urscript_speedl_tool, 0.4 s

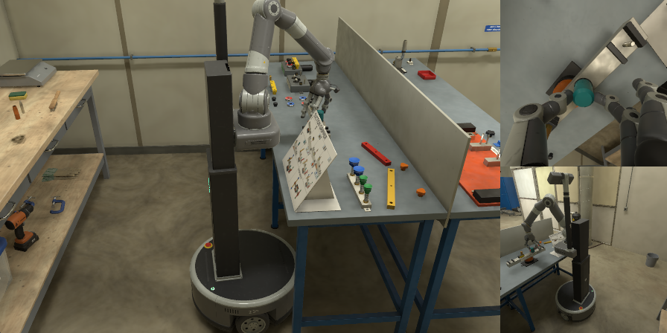R 347 912 2070, 0 100 0, -74 0 -67, 33, tips 0 -30 175, 30 94 176, 0 27 177, -30 95 176. Base. Camera 1078, -1 51 86, 100 1 0

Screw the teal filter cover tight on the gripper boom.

speedl(in_tool([-0.001, 0.001, -0.001, 0.00, -0.01, 0.40]), a=5)
rq_move(224)
set_thumb([0.000, 0.000, 0.000])
set_index([0.000, 0.000, 0.000])
set_middle([0.000, 0.000, 0.000])
set_ring([0.000, 0.000, 0.000])
set_base([0.000, 0.000, 0.000])
